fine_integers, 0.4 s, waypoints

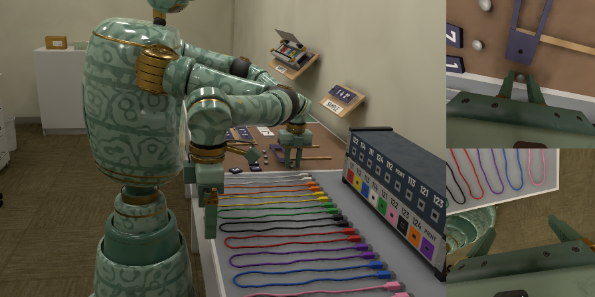R 160 -580 159, 0 0 -100, 0 -100 0, 110. L 532 1 19, 0 0 -100, 100 -1 0, 27. Base. Camera 75 -1277 557, 15 93 -34, 99 -15 3
15952,-58015,15885,-31415,0,13,11000,53250,99,1920,-22342,-22076,3,2700,0,0,0

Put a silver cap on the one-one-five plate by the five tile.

15935,-58018,15884,-31416,1,3,11000,53206,65,1527,-22362,-22082,-9,2700,-7,-4,-3
